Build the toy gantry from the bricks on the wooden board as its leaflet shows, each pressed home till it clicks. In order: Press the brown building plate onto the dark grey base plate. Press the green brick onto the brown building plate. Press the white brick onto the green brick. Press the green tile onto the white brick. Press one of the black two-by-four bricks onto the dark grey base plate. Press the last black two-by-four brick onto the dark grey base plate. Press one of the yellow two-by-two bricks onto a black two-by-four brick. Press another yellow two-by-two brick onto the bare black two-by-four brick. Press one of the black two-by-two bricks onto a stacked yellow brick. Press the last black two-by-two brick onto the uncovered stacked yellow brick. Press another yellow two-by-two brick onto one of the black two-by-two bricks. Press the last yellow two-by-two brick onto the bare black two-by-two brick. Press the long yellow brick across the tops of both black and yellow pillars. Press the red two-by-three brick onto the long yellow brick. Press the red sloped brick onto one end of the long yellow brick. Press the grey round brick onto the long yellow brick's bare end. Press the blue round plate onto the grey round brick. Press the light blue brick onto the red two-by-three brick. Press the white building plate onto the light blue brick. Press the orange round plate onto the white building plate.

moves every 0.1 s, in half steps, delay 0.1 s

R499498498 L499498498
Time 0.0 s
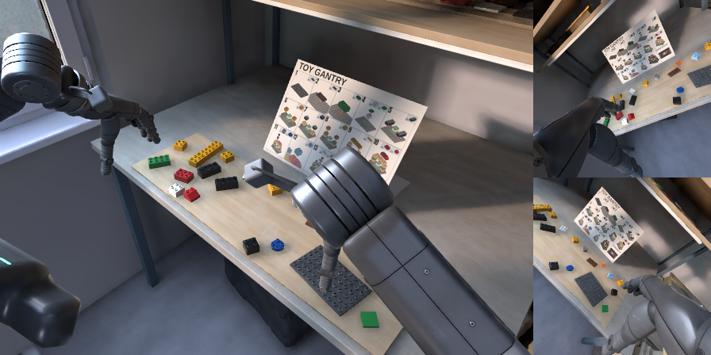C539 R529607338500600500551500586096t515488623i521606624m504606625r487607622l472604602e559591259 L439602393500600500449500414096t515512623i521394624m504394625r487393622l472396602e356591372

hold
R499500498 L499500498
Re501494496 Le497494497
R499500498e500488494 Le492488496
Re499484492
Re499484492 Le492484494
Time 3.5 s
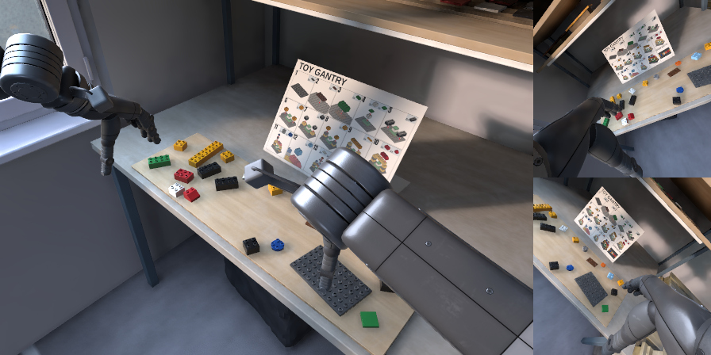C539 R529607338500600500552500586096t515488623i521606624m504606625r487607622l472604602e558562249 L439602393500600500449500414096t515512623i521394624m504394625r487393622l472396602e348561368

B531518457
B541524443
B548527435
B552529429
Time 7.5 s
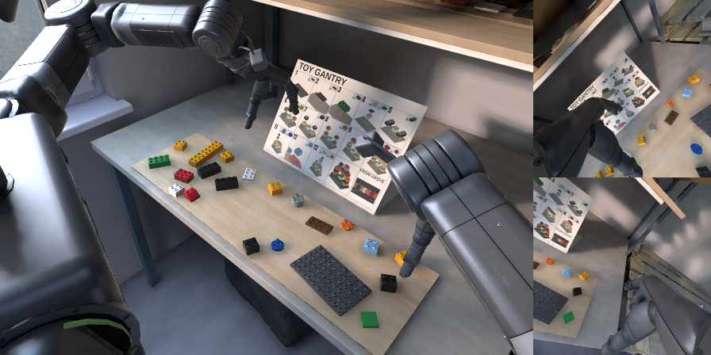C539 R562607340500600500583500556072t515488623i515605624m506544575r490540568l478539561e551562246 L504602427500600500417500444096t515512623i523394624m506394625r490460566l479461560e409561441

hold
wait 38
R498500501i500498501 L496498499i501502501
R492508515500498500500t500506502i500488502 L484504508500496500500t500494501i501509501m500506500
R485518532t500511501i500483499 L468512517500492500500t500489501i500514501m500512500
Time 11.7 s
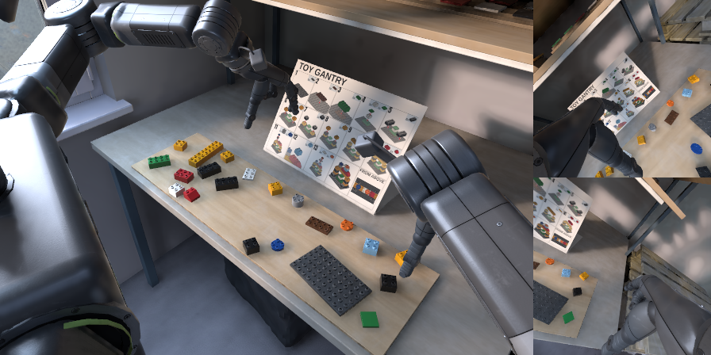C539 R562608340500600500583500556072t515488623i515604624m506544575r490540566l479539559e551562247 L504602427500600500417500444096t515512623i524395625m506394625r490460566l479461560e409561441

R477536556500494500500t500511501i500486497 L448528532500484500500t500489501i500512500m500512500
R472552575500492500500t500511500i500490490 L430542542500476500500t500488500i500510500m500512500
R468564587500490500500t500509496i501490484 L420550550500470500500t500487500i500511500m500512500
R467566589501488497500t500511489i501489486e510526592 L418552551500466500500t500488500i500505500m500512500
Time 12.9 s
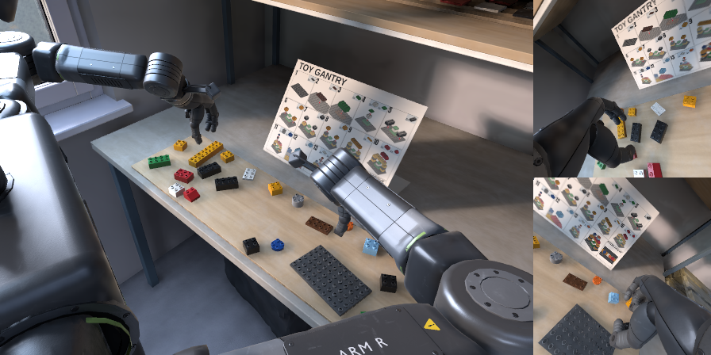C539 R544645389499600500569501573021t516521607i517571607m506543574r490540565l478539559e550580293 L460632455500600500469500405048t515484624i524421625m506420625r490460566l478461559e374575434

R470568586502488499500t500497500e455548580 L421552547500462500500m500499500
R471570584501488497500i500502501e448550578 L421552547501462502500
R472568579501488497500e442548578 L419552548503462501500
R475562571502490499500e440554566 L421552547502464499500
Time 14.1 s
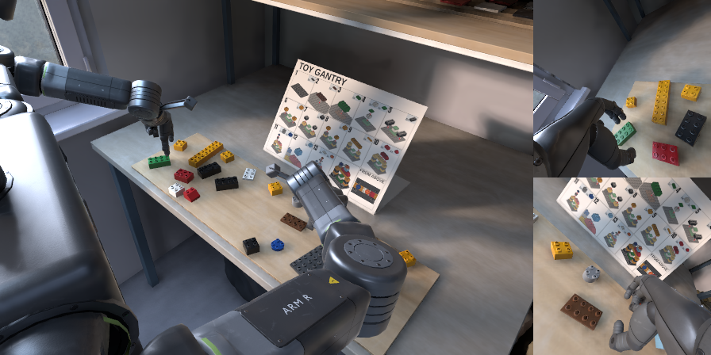C539 R534670417500600500558500581027t516518607i517576608m506544574r490540566l478539559e530601320 L430652474500600500516500401053t515487624i524419625m506419625r490460566l478461560e363577427

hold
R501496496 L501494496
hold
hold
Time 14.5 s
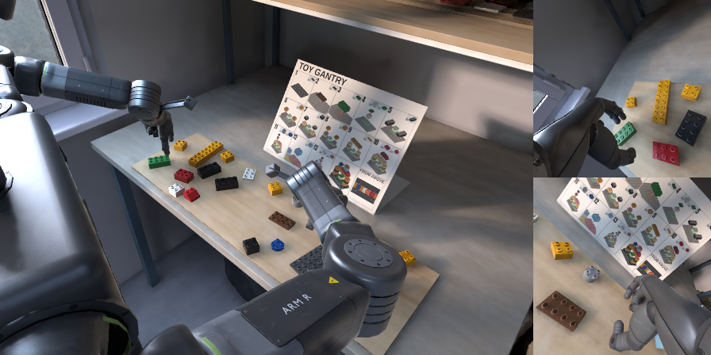C539 R534670417500600500558500581027t516518607i517576608m506544574r490540566l478539559e530601320 L430652474500600500516500401053t515487624i524419625m506419625r490460566l478461560e363577427

hold
R485492501e493508504 L492500503
R470488504500502500500e487516506 L482504508500496500500
R441488507500504500500e478518516 L466516520500488500500
R422490511500506500500e465526522 L456530527501482497500
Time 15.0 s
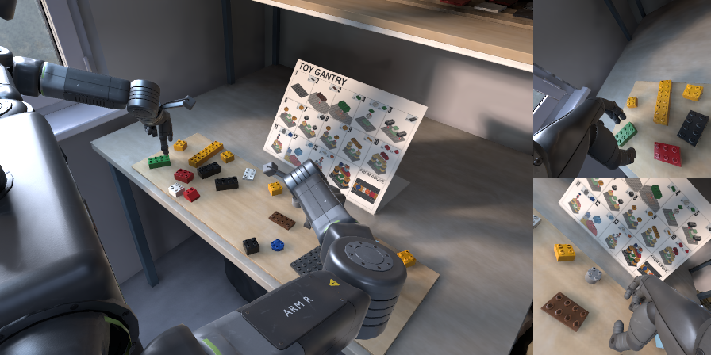C539 R532668417500600500559500581027t516518607i517576608m506544574r490540566l478539559e530602320 L429653475500600500517500401053t515487624i524419625m506419625r490460566l478461560e362577427

R410492513500506500500e459526528 L454538528502482499500
R415500511500506500500 L461540522500484500500
R441508507500504500500 L477532514500488500500
R465512503 L489522506
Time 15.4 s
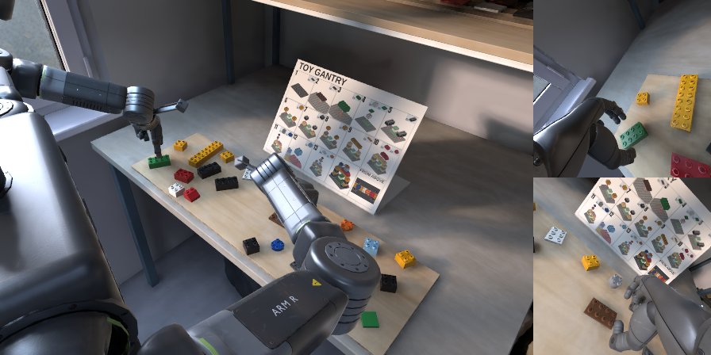C539 R516668420500600500562500578027t516518607i517576608m506544574r490540566l478539559e523606324 L420660480500600500528500404053t515487624i524419625m506419625r490460566l478461560e362577427

R487510500500502500500 L496510501
hold
hold
hold
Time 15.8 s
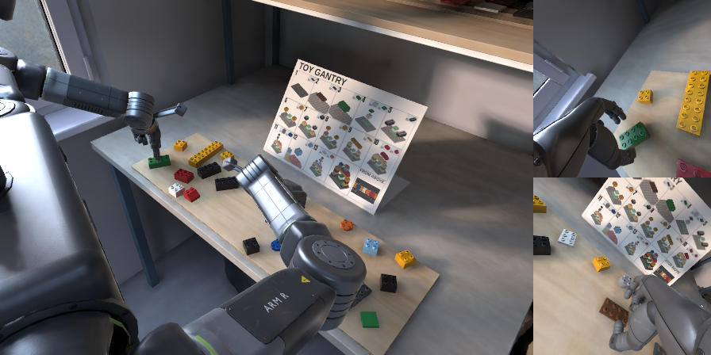C539 R511670421500600500563500577027t516518607i517576608m506544574r490540566l478539559e520608326 L419663481500600500531500405053t515487624i524419625m506419625r490460566l478461560e363577427

R501514497
R501528497
R501534497
R501526497
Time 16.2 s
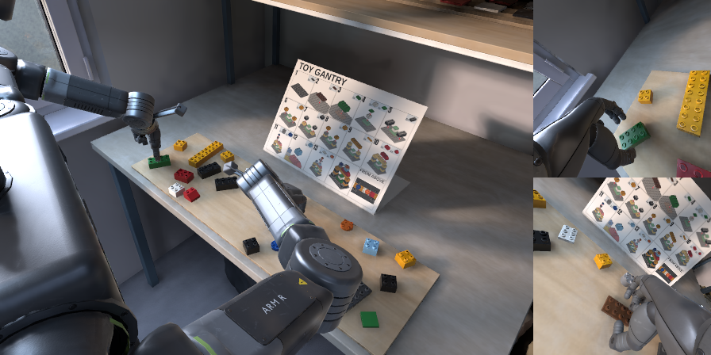C539 R511673420500600500563500577027t516518607i517576608m506544574r490540566l478539559e519609326 L419663481500600500531500405053t515487624i524419625m506419625r490460566l478461560e363577427

R501518497
R499510498
hold
hold
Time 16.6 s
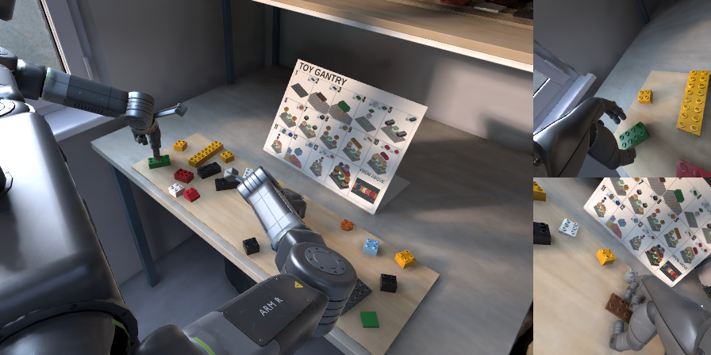C539 R511677421500600500563500578026t516518607i517575608m506544574r490540566l478539559e518611326 L419663481500600500531500405053t515487624i524419625m506419625r490460566l478461560e363577427

Rt501503500i500497500
Rt501505500i500495500
hold
Ri500495500
Ri501495500
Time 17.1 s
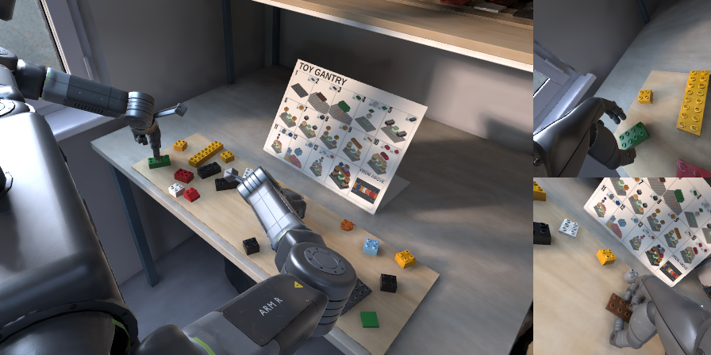C539 R511677421500600500563500578020t517523607i517572607m506544574r490540566l478539559e518611326 L419663481500600500531500405053t515487624i524419625m506419625r490460566l478461560e363577427

Ri501495500
Rt500503500i500495501
Ri499500500
Rt500501499i500499499
Rt500501499i500497499m500500497r500500497l501500498
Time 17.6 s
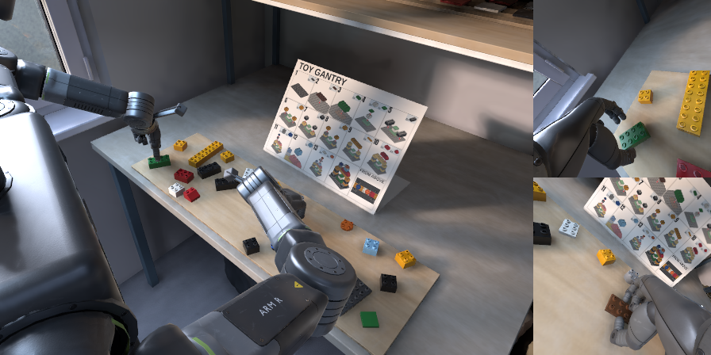C539 R511677420500600500563500578017t517525607i517568608m506544574r490540566l478539559e518611326 L419663481500600500531500405053t515487624i524419625m506419625r490460566l478461560e363577427

hold
Rt500502499m500500497r500500497l501500497
Rt500503499i500496499m500500497r500500497
Rm500500497r500500497l500500498
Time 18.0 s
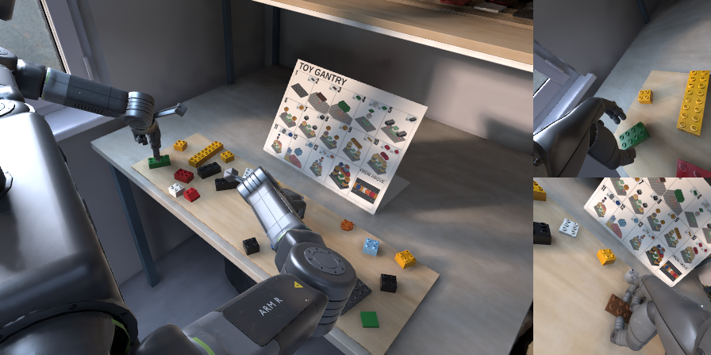C539 R511677420500600500563500578016t517525606i517567608m506544571r490540563l479540557e518611326 L419663481500600500531500405053t515487624i524419625m506419625r490460566l478461560e363577427

Rm500500497l500500498
hold
R501496497t500502499m500500498r500501499l500501498
R501488497
R504478492
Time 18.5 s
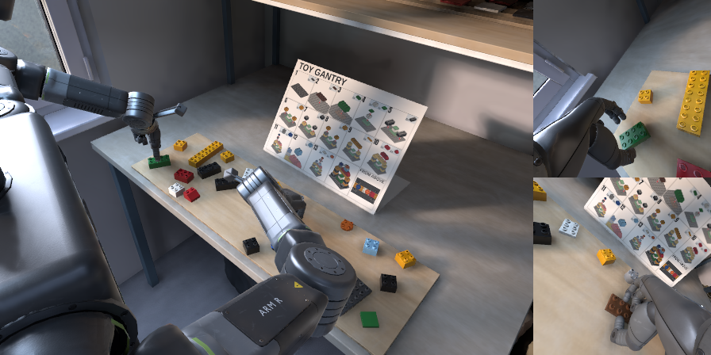C539 R511677420500600500563500578016t517525607i517567608m506544567r490540560l479540554e518611326 L419663481500600500531500405053t515487624i524419625m506419625r490460566l478461560e363577427

R509470484500502500500r500501499
R517470469500504500500e534484480
R528472451500506500500
R535478435500508500500
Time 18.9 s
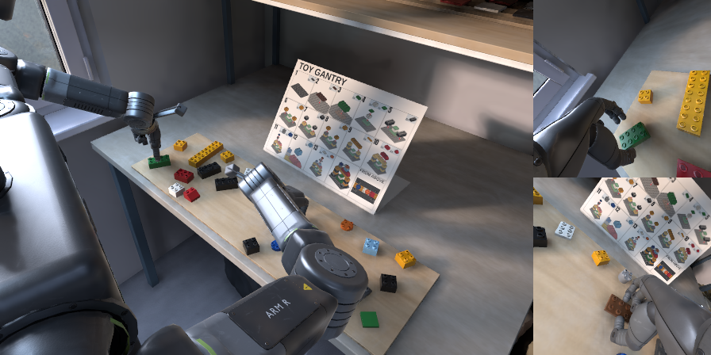C539 R513672418500600500564500577016t517525607i517567608m506544566r490542559l478541553e522609323 L419663481500600500531500405053t515487624i524419625m506419625r490460566l478461560e363577427

R544480422500512500500
R549484414500514500500
R552486404500516500500e554494427
R556490401498516501500e551492420
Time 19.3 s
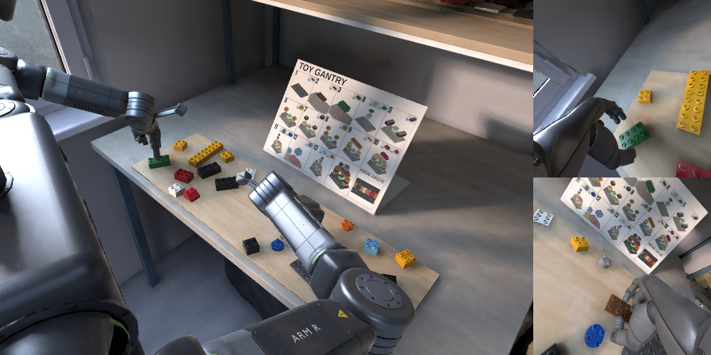C539 R521668403500600500570499572016t517525607i517567608m506544566r490542559l478541553e533609311 L419663481500600500531500405053t515487624i524419625m506419625r490460566l478461560e363577427

R556492401498516501500e544492418
R551500407498514501500e535498421
R543508420500512500500e525500430
R530518444500508500500
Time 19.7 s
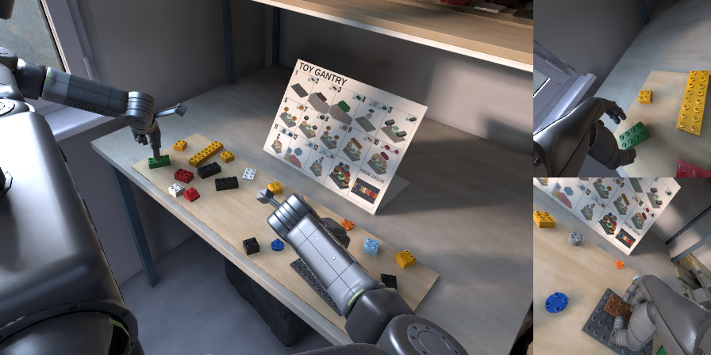C539 R532667384500600500577500564016t517525607i517567608m506544566r490542559l478541553e543608294 L419663481500600500531500405053t515487624i524419625m506419625r490460566l478461560e363577427

R515524474
R504522492
hold
hold
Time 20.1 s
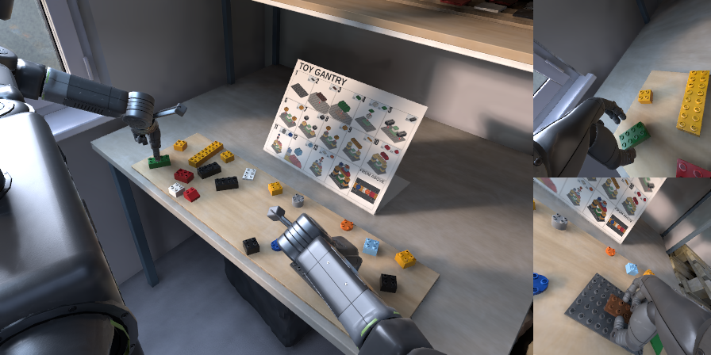C539 R536672376500600500579500561016t517525607i517567608m506544566r490542559l478541553e544610287 L419663481500600500531500405053t515487624i524419625m506419625r490460566l478461560e363577427

hold
R504504501501504508500
R505510503501504515500
R504510501500504513500
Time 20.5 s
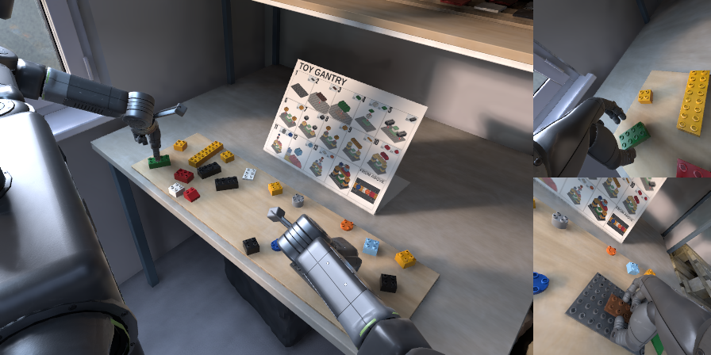C539 R536672377499600500580501560016t517525607i517567608m506544566r490542559l478541553e544610287 L419663481500600500531500405053t515487624i524419625m506419625r490460566l478461560e363577427

R502508499
R499506498
R499506498
Ri501496498
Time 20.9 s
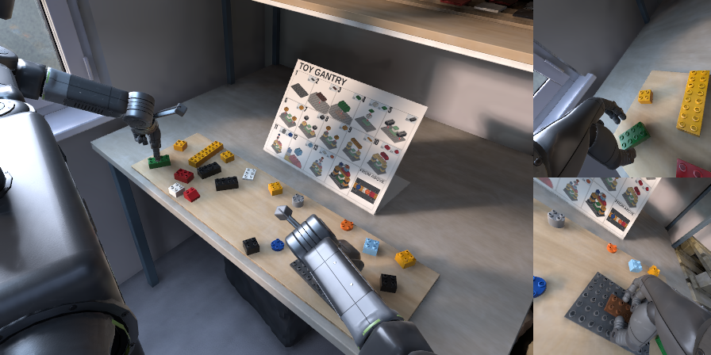C539 R536674377493600500581505559016t517525607i517567608m506544566r490542559l478541553e544611287 L419663481500600500531500405053t515487624i524419625m506419625r490460566l478461560e363577427

hold
R501504497 L501498497
hold
hold
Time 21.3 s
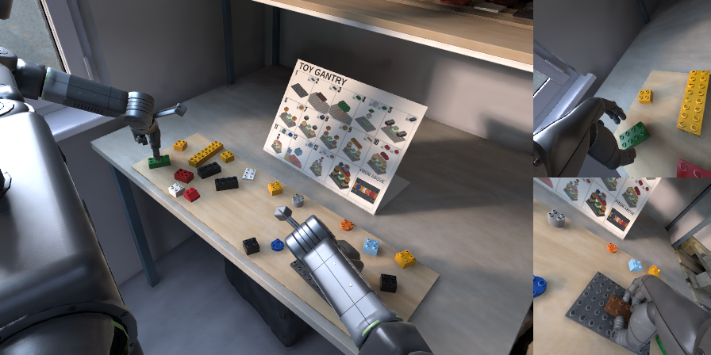C539 R536674377493600500581505559016t517525606i517568607m506544566r490542559l478541553e544611287 L419663481500600500531500405053t515487624i524419625m506419625r490460566l478461560e363577427

Rt500501500i500498500
R499502498t499500500i500499500
Rt500499500i500501500
Rt500498500i500502500
R501498497t500497500i500503500
R501490497t500497500i500504500
R501482497
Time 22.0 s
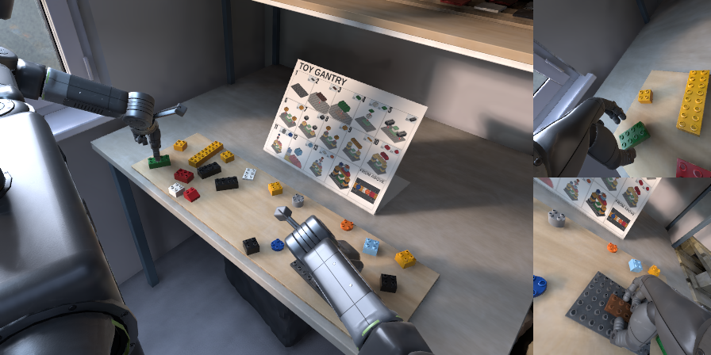C539 R536674377493600500581505559019t517523606i517570607m506544566r490542559l478541553e544611287 L419663481500600500531500405053t515487624i524419625m506419625r490460566l478461560e363577427

R500480500m500500503r500500502l500500502
R499486498i499501500m500500505l501498503
R499492498m500500506l501498503
Rm500500505r500500502l501498503
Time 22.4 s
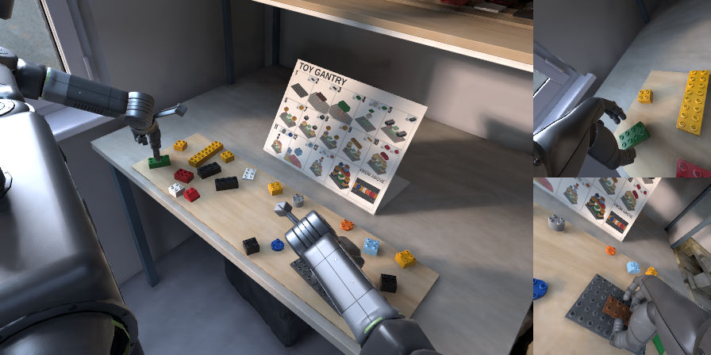C539 R536671377493600500581505559022t517521606i517572607m506544570r490542561l479539555e544610287 L419663481500600500531500405053t515487624i524419625m506419625r490460566l478461560e363577427

R502498499i500500501l500500502
Rr500500502l500500502
Rt500506500i500495500r500499504l500501502
R501498497501500497500t500511500i501489500
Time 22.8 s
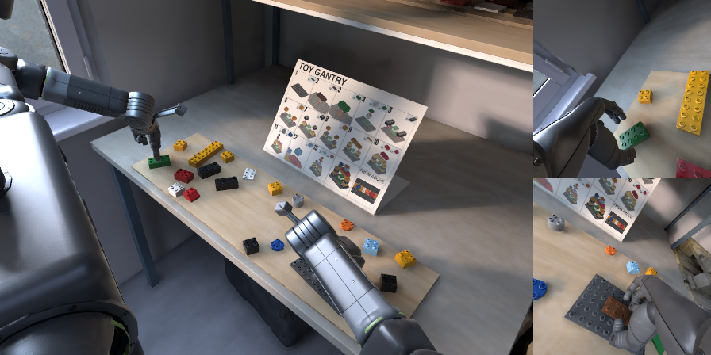C539 R536671377493600500581505559022t517521606i517572608m506544574r490541563l479539558e544610287 L419663481500600500531500405053t515487624i524419625m506419625r490460566l478461560e363577427

R501498496501500496500t501511500i502488500
R501500496501500496500i501489500
R501498496499500496500t501504500i501495500
R501498497498500494500t500504500i500497500
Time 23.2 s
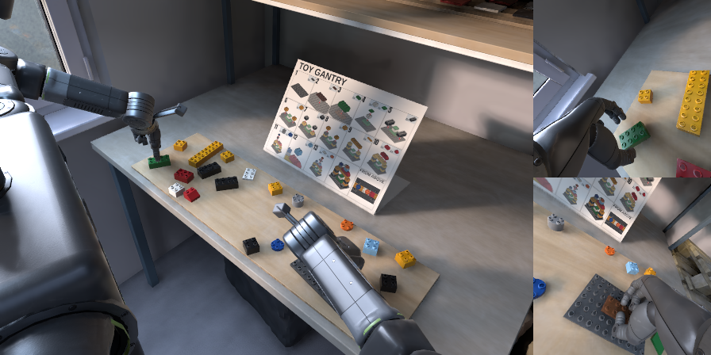C539 R537671377496600501581503559004t518533607i518559608m506544574r490540566l479539559e544610287 L419663481500600500531500405053t515487624i524419625m506419625r490460566l478461560e363577427

R501498497500500494500t499497500i500498499
R499500498501500496500t500499498i501494497m500500499r500500498l500500499
R499502496t500501500i500499500m500500501r499500500l500500501
R499504498499498498500m500500501
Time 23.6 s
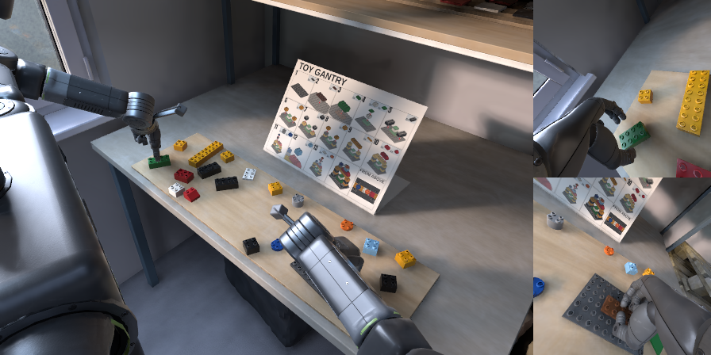C539 R537671377499600500581501559000t518534606i519555606m506543573r490540565l479539559e544610287 L419663481500600500531500405053t515487624i524419625m506419625r490460566l478461560e363577427

R501508497t500501500i500501501m500500501r500500501l500500501
R501510497t501505497i501495497m500500498r500500498l500500498
R499512496t500500499i500499500m500501500r501500500l500500499e499500504
R499514496t500504498i500497499m500500499r500500499l500500499
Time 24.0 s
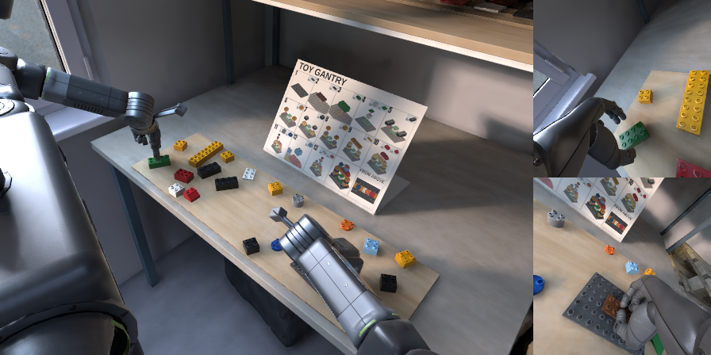C539 R537673377500600500580500559000t518537605i519554606m506543573r490540565l478539559e544611287 L419663481500600500531500405053t515487624i524419625m506419625r490460566l478461560e363577427

R497514497t499499502i499504503m500500501r500500501l500500501
R499516496t499499503i499505503m500500501
R498518494t500497504i499506504
R499522496t499497504
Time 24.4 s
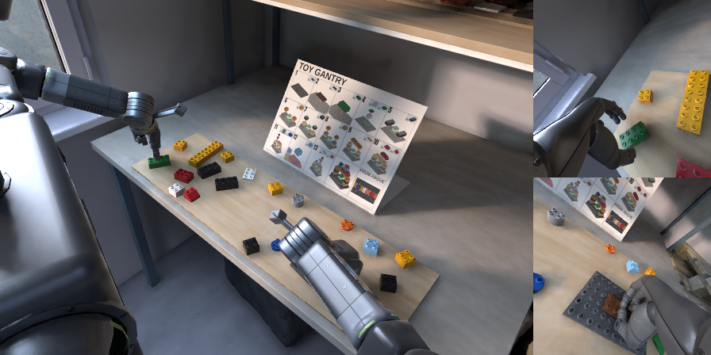C539 R537674376500600501580499559000t518539604i519554606m506543574r490540566l478539559e544611288 L419663481500600500531500405053t515487624i524419625m506419625r490460566l478461560e363577427

R499526496t499496504i498506504
R499530496t499495505i498506505
R499534496t499494505i498507505
R499538496
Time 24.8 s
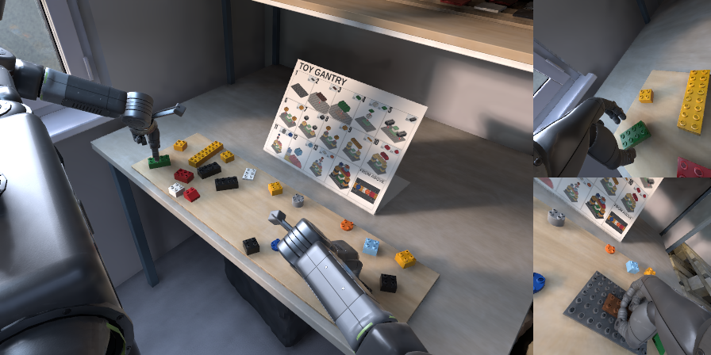C539 R537674376501600501580498559000t518540604i519555606m506544574r490540566l478539560e543611287 L418663481501600500531500405053t515487624i524419625m506419625r490460566l478461560e363577427

R504502501500500500500t499493506i498508506
Rt499492506
Rt499492505i498508505
hold
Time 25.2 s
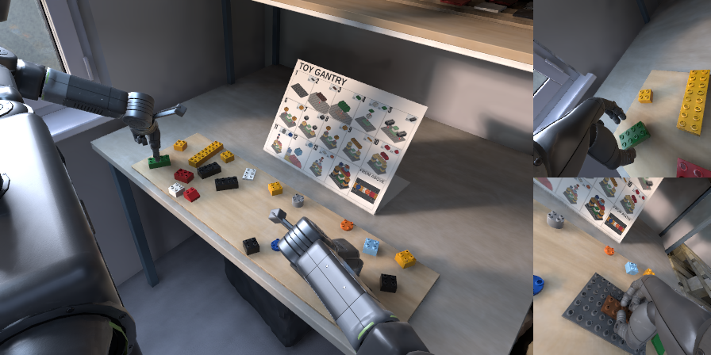C539 R537673377501600502580498559002t517535607i518559609m506544574r490540566l478539560e544611287 L419664481500600500531500405053t515487624i524419625m506419625r490460566l478461560e364577428

Rt501497503i500501501
R501508496i501495497
R501502496t502490504i501500496 L502506499t500495500i500505500m500505500
R501490497t501483502i499507497 L502524499
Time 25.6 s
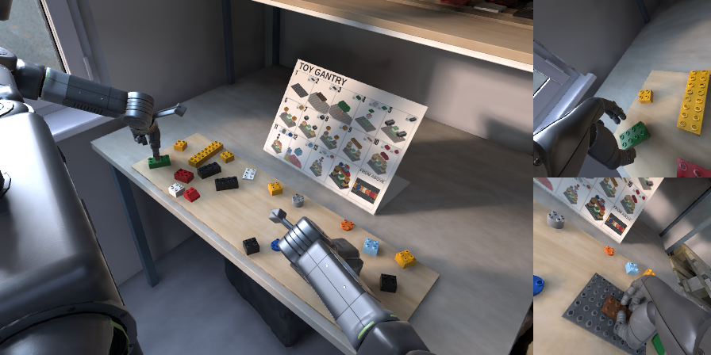C539 R537673377501600502580498559003t517534608i518561609m506544574r490540566l478539560e544611287 L419664481500600500531500405051t515486624i524420625m506420625r490460566l478461560e363577428

R514478491498502501500t500476501i498514498 L501536497t500495500i500505500m500505500
R539466483500508500500t499482498i498512499 L501532497t500496500i500504500m500505500
R567460473500516500500t499496497e520470472 L501518497t500497500i500504500m500505500
R585462465501522502500t499504498i500502500e521468468 Lt500497500i500504500m500505500
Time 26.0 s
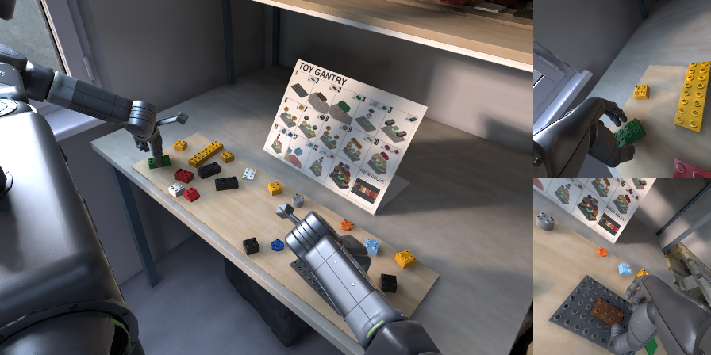C539 R544667374501600501583499555032t517513608i516575607m506544574r490540566l478539560e546608284 L419670481500600500531500405039t515481624i524426625m506427625r490460566l478461560e367578430

R599464461501524502500t499506498e518470466 Lt500497500i500504500m500505500
R601468460500526500500t500503499e515476468 L499498498t500497500i500504500m500505500
R595470462500526500500e511478475 Lt500497500i500504500m500505500
R576478468500520500500e508484485 Lt500497500i500504500m500505500
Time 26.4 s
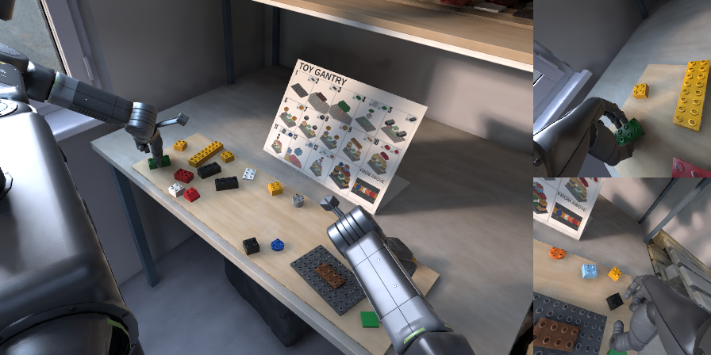C539 R561661368501600501591499541027t516518606i516575607m506544574r490540566l478539560e549603279 L419670481500600500531500405031t515478624i524431625m506432625r490460566l478461560e367578430

R556484477500514500500e505488490 Lt499500500i500504500m500501500
R530492488500508500500 Lt500501500i500502500m500499500
Lt500492498i499503499m500504498r500500499l501500499
Lt501481496i499506498m500509497r500500497l501500497
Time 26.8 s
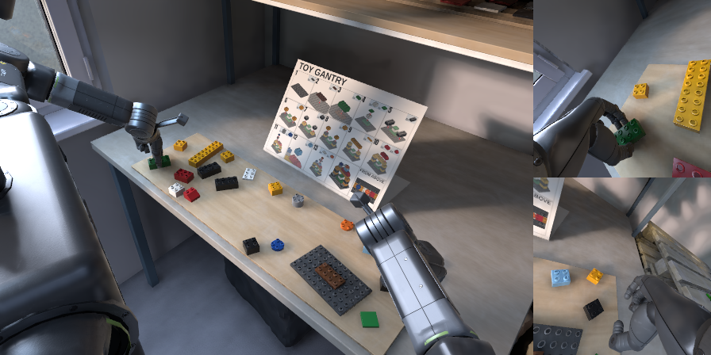C539 R571659364500600501594500533027t516518606i516575607m506544574r490540566l478539560e550601276 L419670481500600500531500405030t515478624i524433625m506433626r490460566l478461560e367578430

Lt502474493i499510497m499512495
R501498497 L501494497t502476493r500500497l501500497
R512492492500502500500 L501482497i499511497m499513495r500500497l501500498
R529486486500506500500 L503468495l500500498
